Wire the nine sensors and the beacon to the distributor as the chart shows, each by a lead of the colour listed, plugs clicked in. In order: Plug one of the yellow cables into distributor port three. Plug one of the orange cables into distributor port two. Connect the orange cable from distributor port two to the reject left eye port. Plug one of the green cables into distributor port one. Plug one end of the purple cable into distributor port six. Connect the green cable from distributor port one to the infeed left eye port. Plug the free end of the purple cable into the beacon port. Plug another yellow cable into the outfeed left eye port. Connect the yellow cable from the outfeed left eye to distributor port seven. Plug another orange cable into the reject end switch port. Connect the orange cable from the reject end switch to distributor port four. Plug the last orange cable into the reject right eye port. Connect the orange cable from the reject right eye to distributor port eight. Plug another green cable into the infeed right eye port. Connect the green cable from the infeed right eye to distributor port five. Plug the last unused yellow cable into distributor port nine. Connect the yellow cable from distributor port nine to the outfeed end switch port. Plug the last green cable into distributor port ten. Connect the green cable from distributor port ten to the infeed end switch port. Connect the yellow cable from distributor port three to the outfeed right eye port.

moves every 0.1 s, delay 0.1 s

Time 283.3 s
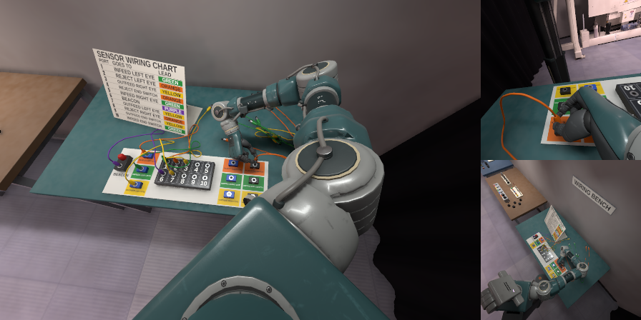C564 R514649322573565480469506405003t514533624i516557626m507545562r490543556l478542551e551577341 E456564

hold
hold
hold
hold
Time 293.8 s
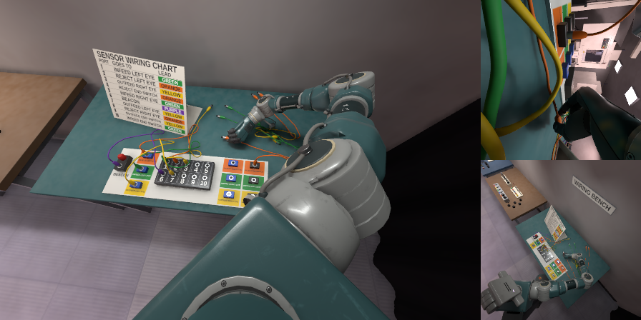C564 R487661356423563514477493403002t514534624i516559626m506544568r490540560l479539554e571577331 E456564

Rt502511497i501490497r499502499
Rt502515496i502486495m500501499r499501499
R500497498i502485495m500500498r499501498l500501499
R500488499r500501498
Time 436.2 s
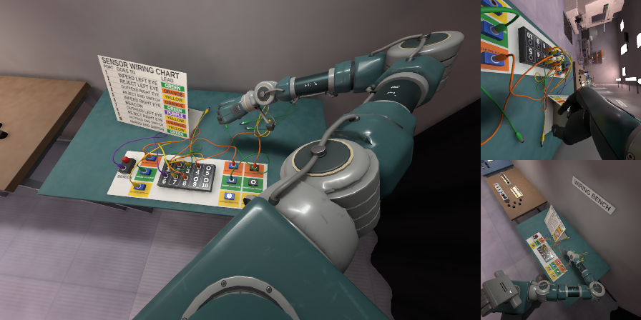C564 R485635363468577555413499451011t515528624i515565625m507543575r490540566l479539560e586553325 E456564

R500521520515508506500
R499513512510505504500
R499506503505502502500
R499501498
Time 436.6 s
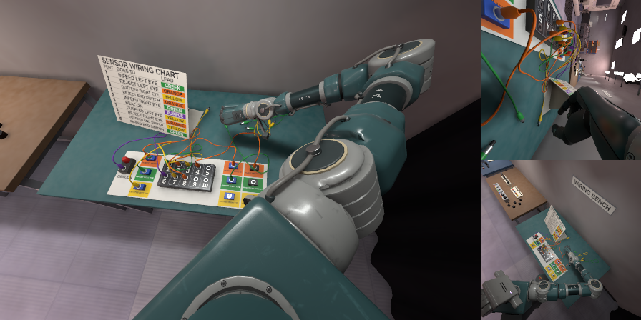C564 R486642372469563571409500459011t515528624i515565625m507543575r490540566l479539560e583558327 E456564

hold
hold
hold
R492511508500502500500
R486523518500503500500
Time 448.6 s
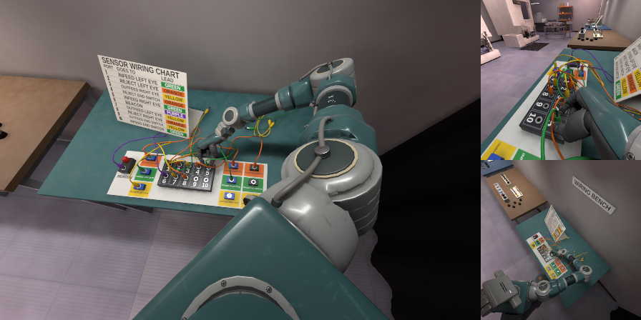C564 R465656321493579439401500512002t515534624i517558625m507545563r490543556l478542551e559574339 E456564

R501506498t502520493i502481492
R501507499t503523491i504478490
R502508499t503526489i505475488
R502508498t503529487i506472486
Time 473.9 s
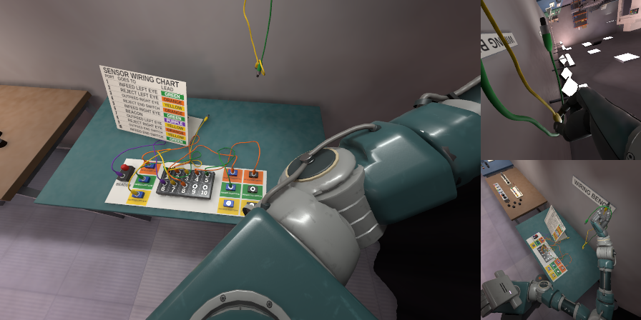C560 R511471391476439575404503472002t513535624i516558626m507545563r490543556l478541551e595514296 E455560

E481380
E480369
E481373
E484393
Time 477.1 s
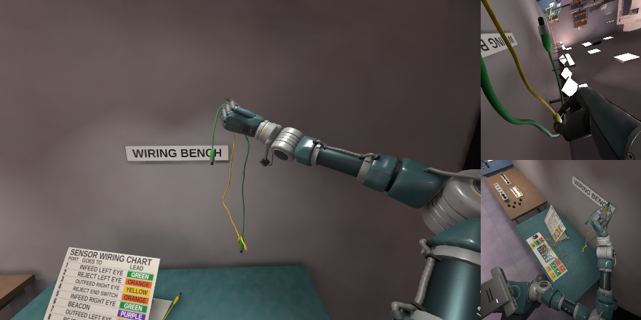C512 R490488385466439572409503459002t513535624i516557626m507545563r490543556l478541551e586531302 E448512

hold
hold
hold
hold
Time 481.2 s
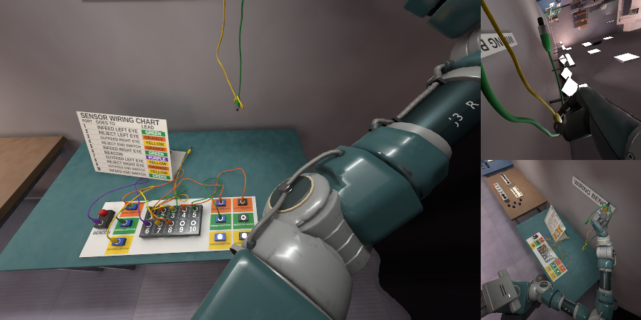C554 R490473390466439571409503459002t513535624i516557626m507545563r490543556l478541551e585516307 E447554

hold
hold
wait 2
R497512500499501499500
R495525502497502499500
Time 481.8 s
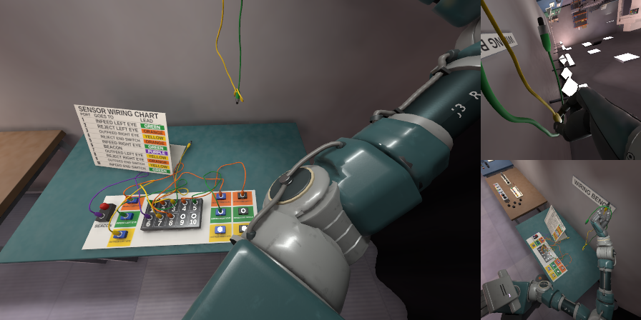C555 R489472390466439571409503459002t513535624i516558626m507545563r490543556l478541551e585515307 E447555

R494534503496503499500e506520508
R493539504495503498500
R492542504494503498500
R491542503494503498500
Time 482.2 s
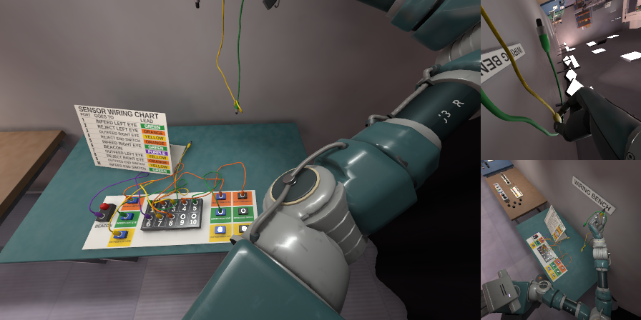C555 R487487392467444576407503462002t513535624i516557626m507545563r490543556l478541551e587524310 E447555

R491542503495503498500e501514506
R492542504495503498500e499505504
R492542504494504498500
R492542503494504498500
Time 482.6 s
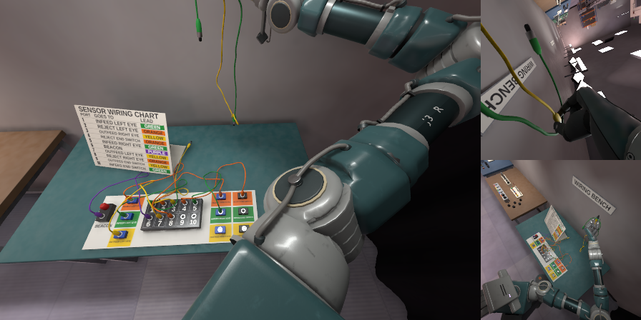C555 R484506395469451582406502466002t513535624i516558626m507545563r490543556l478541551e588531313 E447555

R492543503495504498500
R493543503495504498500
R495543500494504498500
R499542496493503499500
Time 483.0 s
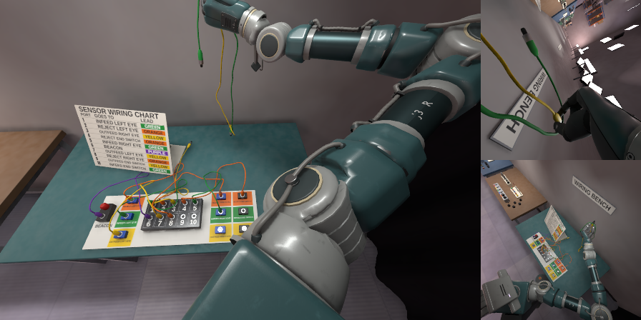C555 R481526397473459587404502472002t513535624i516558626m507545563r490543556l478541551e586531316 E447555

R503541490493502499500
R507539486492501498500
R511537483491498497500
R514536480491496498500
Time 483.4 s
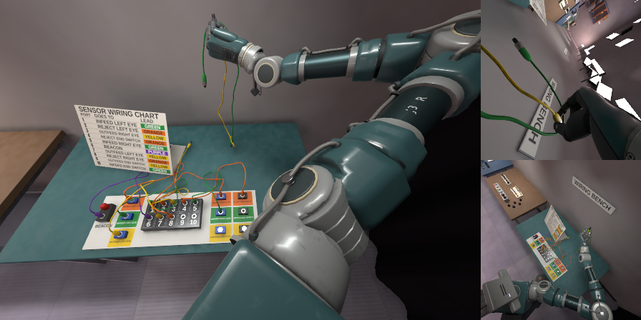C555 R483545394475470592403502475002t513535624i516558626m507545563r490543556l478541551e585529316 E447555

R516535479491493498500
R516534479491490497500
R516535479490488496500
R516536480490487496500
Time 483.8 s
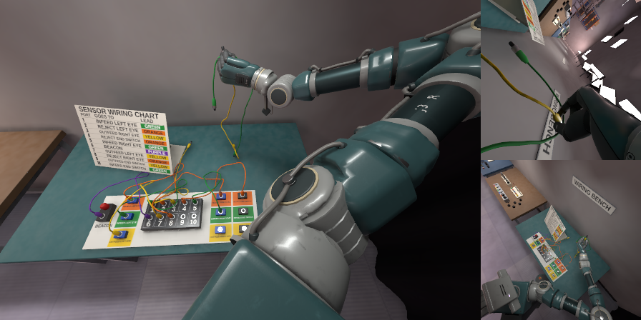C555 R489561386465483592406501465002t513535624i516558626m507545563r490543556l478541551e588525310 E447555

R517535481491486496500
R517535481490486495500
R518535481489488494500
R520535482489490494500
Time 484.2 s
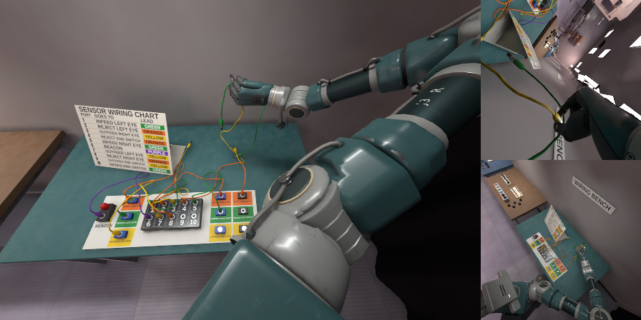C555 R496577378447499585415500447002t513535624i516558626m507545563r490543556l478541551e586519309 E447555

R522533483488493494500
R523532484487496495500
R525531485487500496500
R526531485486505496500t505524490i505476489
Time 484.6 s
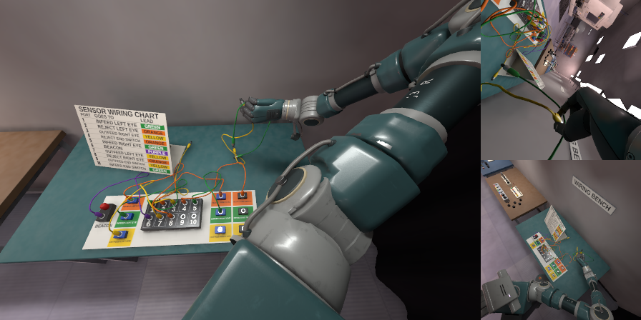C555 R506593370439518577421495438001t513535624i516558626m507545563r490543556l478541551e583516311 E447555

R525530485485509497500t504522492i504478491r500501499
R525529485484511499500t505524491i505476490
R525530485484514500500t505527489i505474488
R525530485485516501500t505524491i505476490
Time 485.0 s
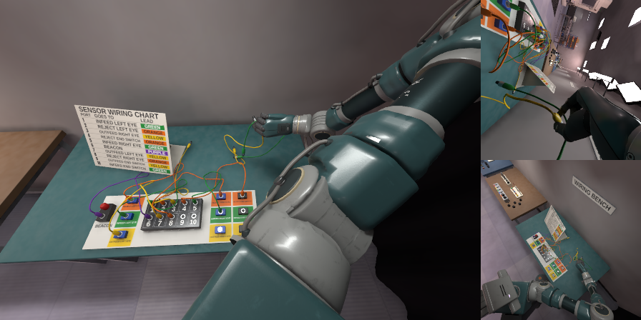C555 R518607364448538577415485450002t513534624i516558626m507545563r490543556l478541551e582516312 E447555

R525530485485517501500t505527489i505474488
R525530487483518501500t505525490i505475489
R525530489481517500500t505527489i505474487
R525530490479516499500t505528489i505472487
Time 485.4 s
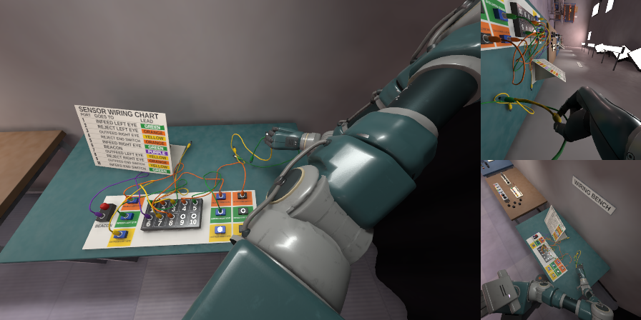C555 R530621358467556576406475478002t513534624i516557626m507545563r490543556l478541551e583520313 E447555

R525530492477514497500
R524528495475512495500t505526490i504475489
R522527497474510493500t505528488i504472486
R519525498474507492500
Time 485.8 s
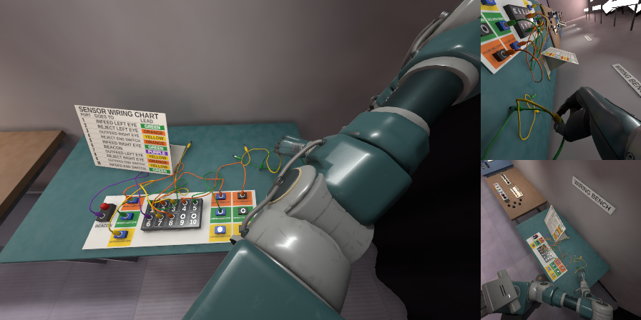C555 R542635354485580558403476508002t512534624i517557626m507545563r490543556l478541551e581521317 E447555

R515522500474504493500
R511519502475502494500
R506516503477501496500
R503513504478501499500
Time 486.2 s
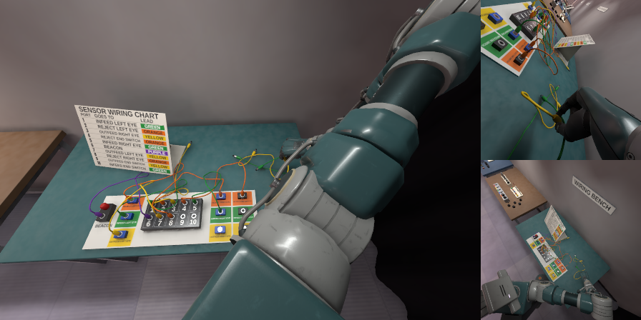C555 R550646353497597524403492521001t509535624i517557626m507545563r490544556l478541551e575522323 E447555

R501511505478500501500t509524491i503475488
R500511505477500502500t509516495i502483493m500500499
R500512505477500503500t509513497i501486495
R501512505477500503500t508513497
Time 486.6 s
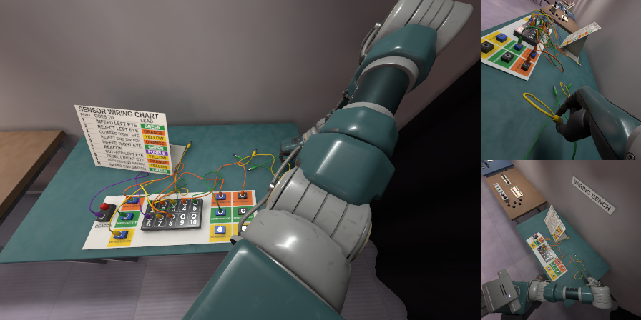C555 R551652354496599491403498522000t508536623i518557626m507545563r490544556l478541551e569528331 E447555

R502510504480500503500t507515496i501485494
R502508502485500503500t505516495
R501504500492500502500t503515496i501486495m500500501
hold
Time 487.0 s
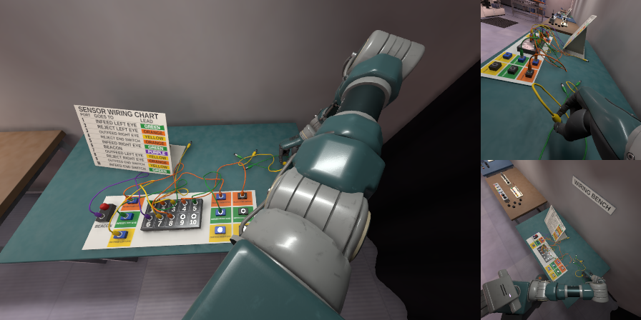C555 R551657355491592462402500522002t512534625i517557626m507545562r490544556l478541551e569542334 E447555

Ri502486495
hold
hold
hold
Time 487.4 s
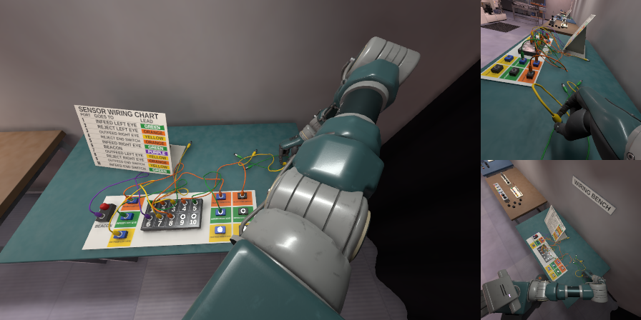C555 R551657355491591460402500522002t511534625i516558626m507545563r490544556l478541551e569543335 E447555

R499499499t502514495
hold
R499499499
hold
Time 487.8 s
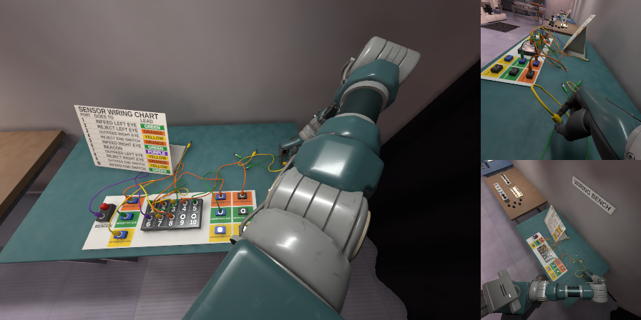C555 R551657355491591460402500522002t510535624i516558626m507545563r490544556l478541551e569543334 E447555

hold
hold
R499491498507499499500
R500482497514498497500
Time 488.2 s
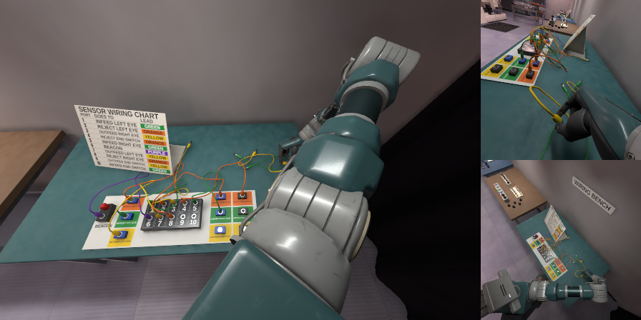C555 R551657356491591460402500522002t509535624i516558626m507545563r490544556l478541551e569543334 E447555

R500474497521497494500
R500470496525497493500
R502468496527497493500i502485494
R503469496527496494500t503514496
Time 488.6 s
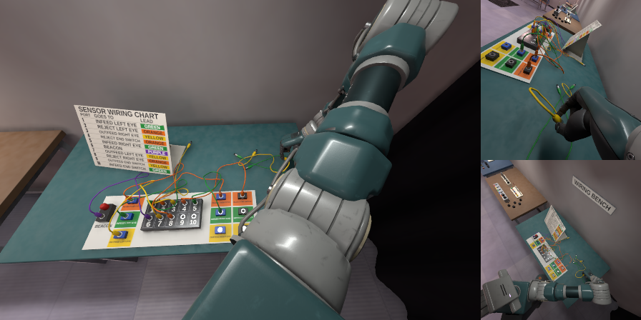C555 R551647356499599488402502519001t509535624i516558626m507545563r490544556l478541551e567524331 E447555

R503470496527495495500
R503472496527495496500i503485495
R503473496527494499500e533490454
R504473497527492500500e532498454
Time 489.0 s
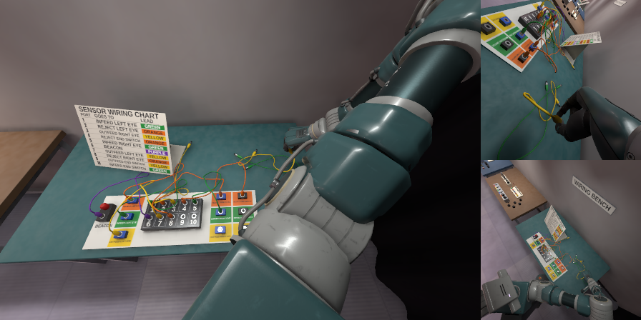C555 R553634356507596528401503514002t508534624i516557626m507545563r490544556l478541551e576510314 E447555

R504473499527490501500i501486495e528502458
R503472501527489503500t504515495i501485494e523505464
R502470503526487504500t505514496i502486495
R502468506524486504500i502486495
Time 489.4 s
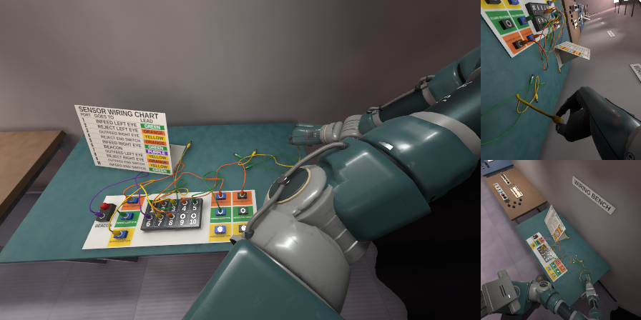C555 R554621358498576564400498500001t508535624i516557626m507545563r490544556l478541551e588510295 E447555

R501465509523485504500t505515496i502485494
R500462512523485505500t506518495i502482493
R500459514522485505500t506521493i503479491
R499458516521485505500t507524492i504477490
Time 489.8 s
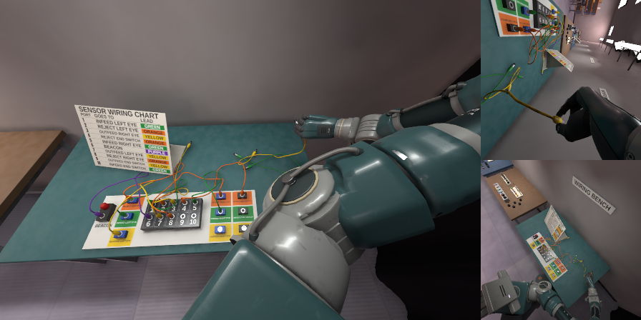C555 R555605362478548585403495477001t507535624i516557626m507545563r490544556l478541551e592511286 E447555

R498457517521487506500t507525490i500476488
R498457518520488507500t512524490i497476487
R497457518520491507500
R496458518520494507500
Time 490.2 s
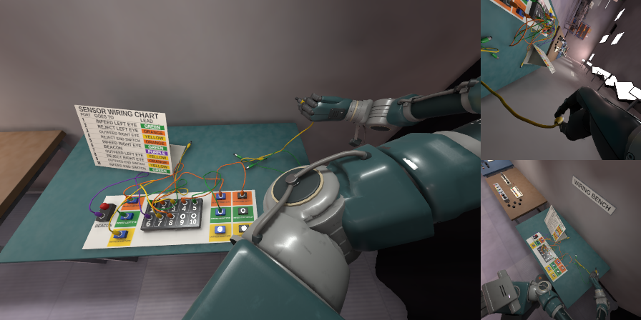C555 R554585370457518588410497456000t501540622i519554625m507545563r490544556l478541551e595514283 E447555

R496457517521497508500t516523491e508517501
R495457517521500509500t516517495i502482492m500500499e508518501
R492457516519503510500t515509499i501489496e508518499
R488457515517505510500
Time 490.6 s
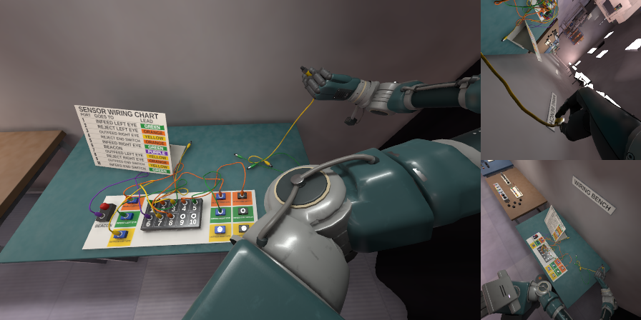C555 R553565378452485586413502451000t501539622i518554625m507545563r490544556l478541551e598521282 E447555

R483458512515506508500t513512498i499487495
R479458510512506507500t509515496i501486494
R475458507509506505500t505519494i502483493m500500501
R472460505507506504500t504522492i504480492
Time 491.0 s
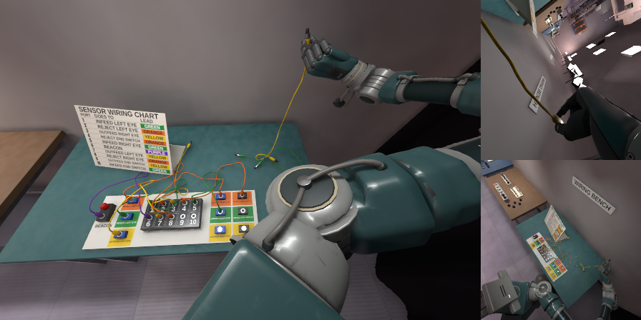C555 R547546384462461584409500459002t509534625i516556626m507545562r490544556l478541551e601526280 E447555

R469461503504505503500t503525490i504478490
R467462501503504501500t504526489i504475488e498496503
R467462500t507526489i501474487
R467463500t511524491
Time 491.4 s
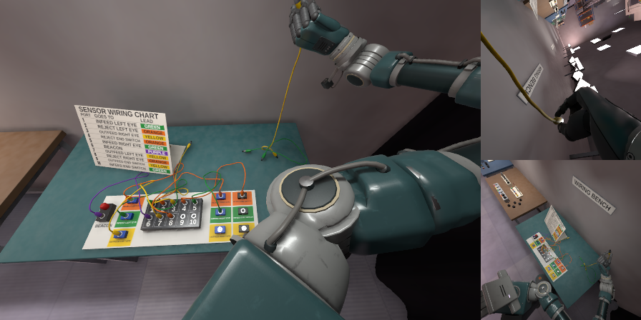C555 R535528386470453583406499466000t503538622i518554625m507545563r490544556l478541551e601526279 E447555

R467463500501500500500t517523492i503477488
R466463500501499499500
R467463500501499499500t509508497i501496498
R467464500502499499500t506486507i496519509m500498511r500497510l501498509e492492517
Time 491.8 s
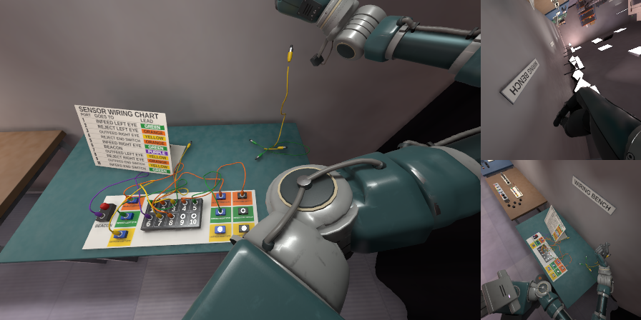C555 R521512386470452583406500466000t509554617i520535616m507545563r490544556l478541551e599524283 E447555

R467463500502499500500t506489507i497516509e491493520
R467463500502499500500r500498509e490494522
R467463500502499500500t507492503i498510504r500500503l500500502e489494523
R467464500502499501500t508504499i500497499m500500499r500500499l500500498e488495525
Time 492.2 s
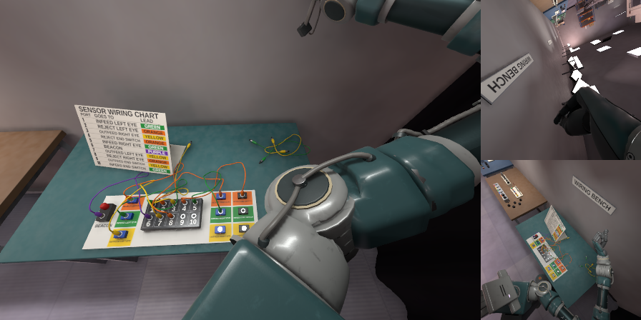C555 R507495387468451581406502465000t508551620i519541622m507543573r490540565l479539560e596521291 E447555

R469466499502499501500t509513494i502488493m500500497r500500497l501500497
R473469499502499501500t509516493i503486492
R478475499502499501500m500500497r500500497l501501497
R483482499i502491494m500500497r500500497
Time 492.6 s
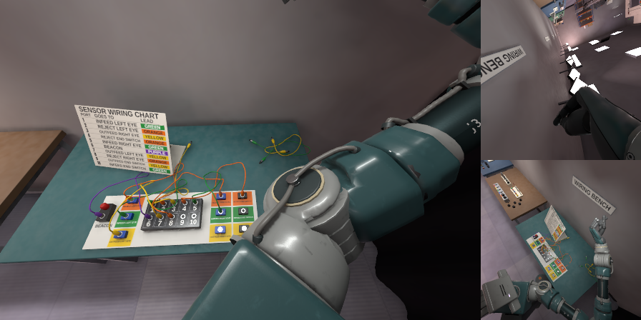C555 R494480387468448579407502464000t509552619i519537619m507544572r490540563l479539557e590519301 E447555

R491490499501499500500m500500497l500500498
Rm500500497r500500497l500500498
R500499497m500500497l500500498
Ri502492495m500500497r500501497l500501498
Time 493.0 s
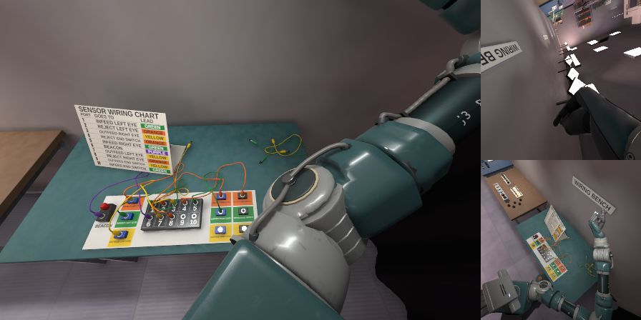C555 R490475388467447578407502463000t509553619i520536618m506545569r490540560l479540555e588517305 E447555

Rm500500497l500501498
Rm500500497r500501498l500501498
R498500498m500500497r499501498
R498500497l500501499
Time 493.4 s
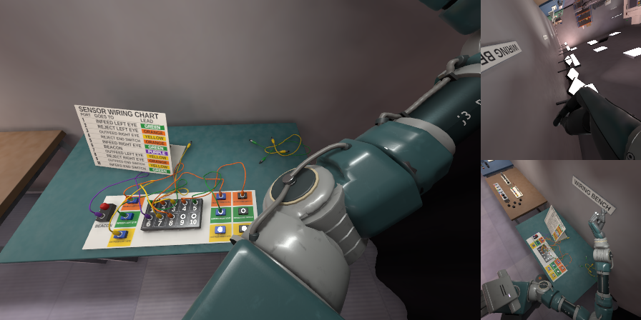C555 R490475388467447578407502463000t509554619i520536619m506546566r490541557l478541552e588517305 E447555

Rm500500498r499501499
Rm500499498r500502499
hold
Rr500501500
R501507500499501499500t508510496i501495497r500500501
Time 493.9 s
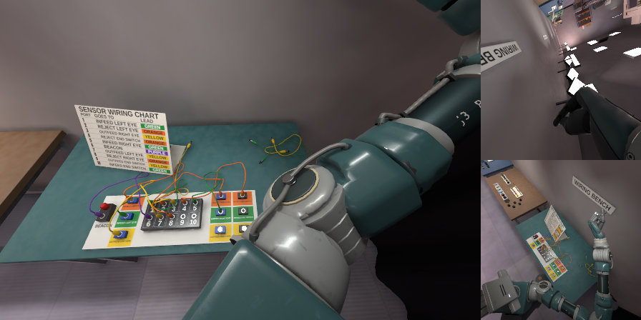C555 R489475387467447578407502462000t509554619i520536619m506546564r490543556l478542551e588518305 E447555

R506521503496501498500t507496501i498508503m500500502r500498504l501498503
R512536505493501498500t506481505i496523506m500498505r500498507l501498506e508502488
R516547508491502497500t506476505i496528506m500498509r500498508l501498507e509502486
R517553510489502496500i496526506e507500486
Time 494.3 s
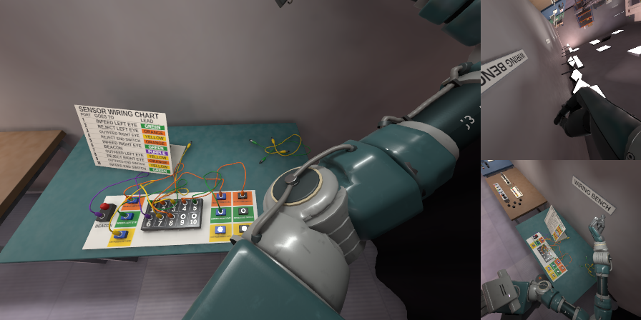C555 R493487390467454583407502464000t508550619i519541619m506545568r490541561l479540555e590519302 E447555

R517556510489502496500m500500502r500499503l500499503e505498487
R517557510489503496500m500500502r500500502e503497490
R517556511488503497500r500500501e501496494
R517556511488502497500
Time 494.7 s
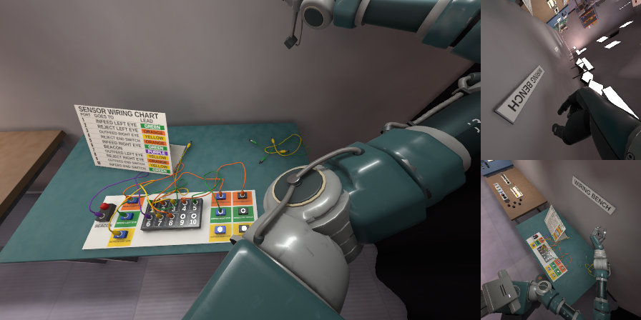C555 R501512395468470590406501467010t514529624i515565625m506544573r490540566l479539559e593519297 E447555

R517556512488502496500
R517556511488503496500
R518557510489503496500
R518557509489502497500e494499511
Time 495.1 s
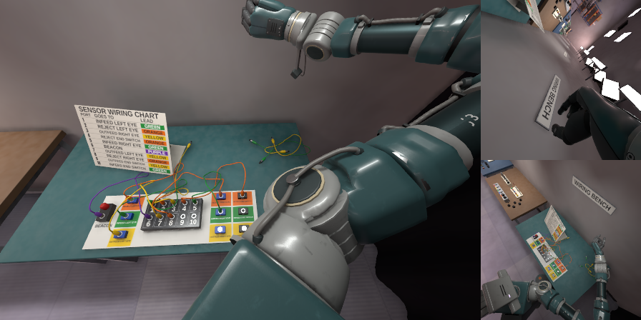C555 R510538401470488595405500470011t515529624i515565625m506544574r490540566l479539559e593519297 E447555

R517557508488502497500
R517556507488503496500
R518557506489503496500
R518557504489503497500
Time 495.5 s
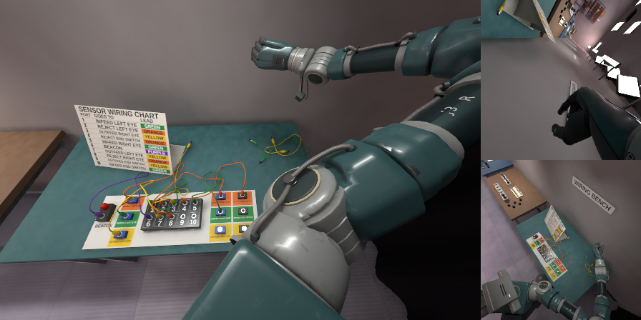C555 R518564404473506596404500473011t515529624i515565625m506544574r490540566l479539559e591519301 E447555

R518557503489503498500
R519557502489503497500
R518557500489502497500
R518557498489502497500
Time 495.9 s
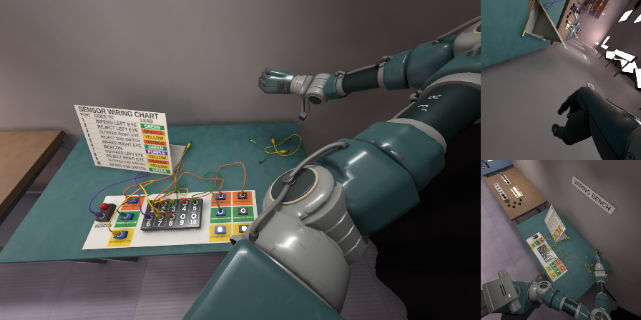C555 R527590406478523595403500477011t515529624i515565625m506544574r490540566l479539559e589524308 E447555

R518557497489502497500
R518557496490503498500
R518558495490503498500
R518558495490502497500
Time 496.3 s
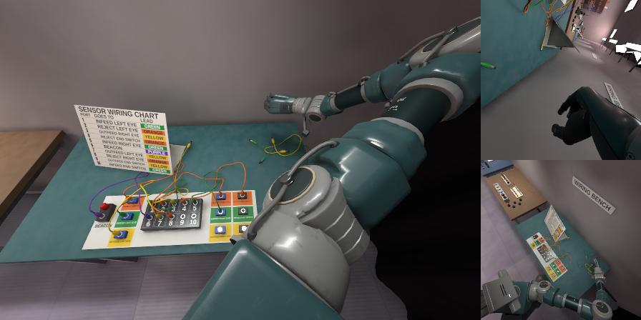C555 R535616405482538591402499481011t515529624i515565625m506544574r490540566l479539559e586531316 E447555

R518557495490502497500
R517557495490503498500
R515556496490503498500
R512551497490502498500
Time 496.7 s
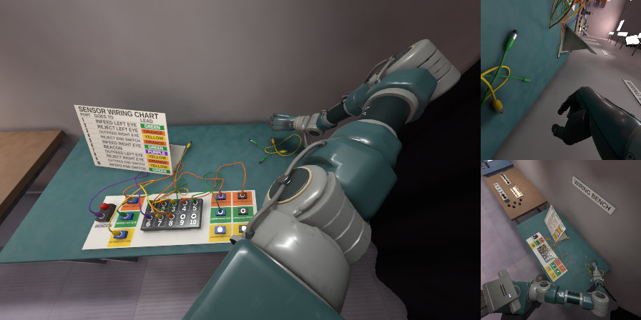C555 R544642403486552584401500484011t515529624i515565625m506544574r490540566l479539559e580542325 E447555

R510544497492501498500
R506536497493501498500
R502528498495501499500
R500517498497501499500
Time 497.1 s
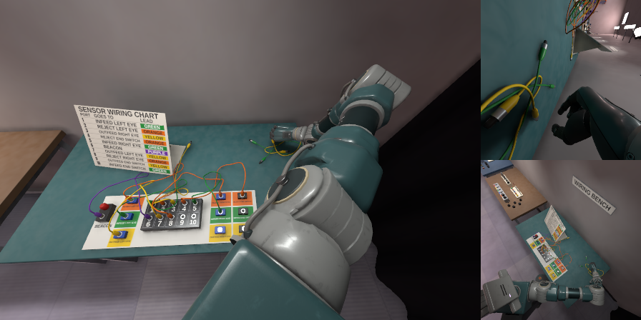C555 R548661402488562577401500485011t515529624i515565625m506544574r490540566l479539559e574555332 E447555

R500507498
hold
R500499499500500500500
hold
